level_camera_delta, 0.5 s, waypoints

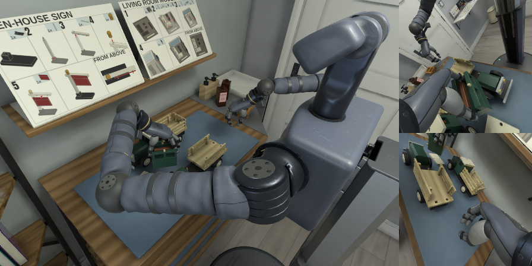R 199 670 906, 0 100 0, -99 0 11, 16, tips 14 32 124, 24 62 126, 7 62 125, -10 40 66, -21 39 59. L -110 641 669, 1 100 0, -96 1 -28, 87, tips 15 4 125, 23 -99 126, 6 -98 126, -10 -43 56, -22 -42 51. Base. Camera 820, 3 63 78, 100 -5 0

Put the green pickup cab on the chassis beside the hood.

R500500500500500500501t500500500i499500500r500500500l500500500 L541494503500543500485t501461500i499515502m501517499r500500500l501501501 B500500500
